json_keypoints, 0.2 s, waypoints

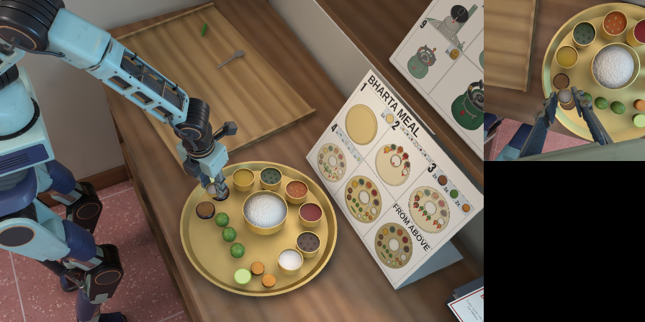R 424 -292 81, 14 9 -99, 50 -86 0, 35. Base. Camera 181 -1020 1151, 25 56 -79, 91 -41 -1
{"arm": {"points": [407.5, -302.2, 199.3, 410.7, -268.2, 81.1, 438.2, -315.4, 80.9]}, "base": [0.0, 0.0, 0.000]}

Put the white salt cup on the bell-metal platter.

{"arm": {"points": [390.2, -354.4, 200.1, 394.1, -321.5, 81.9, 419.6, -365.9, 81.5]}, "base": [-0.4, -0.2, 0.001]}
